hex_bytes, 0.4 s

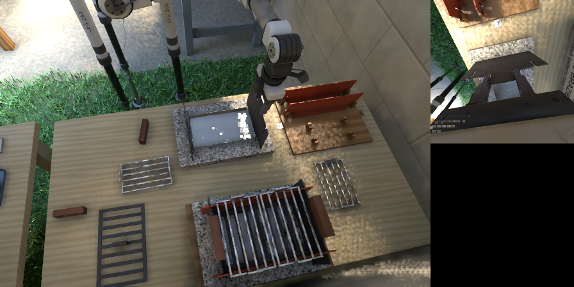R 164 669 463, -7 100 -1, 22 1 -98, 50. Base. Camera 824, 3 90 43, 100 -3 0

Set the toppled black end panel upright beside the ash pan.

8097F7872800800800A2F800800800
